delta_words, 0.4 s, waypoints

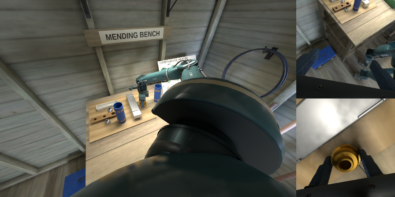R -41 545 565, 0 100 0, -1 0 100, 57. L -425 231 -102, 23 73 65, 93 2 -36, 110. Base. Head -57 41. Camera 576, 0 66 75, 100 0 0

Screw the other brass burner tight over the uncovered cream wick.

R right 23 up 56 near 13 ccw 8 close 11 L right 0
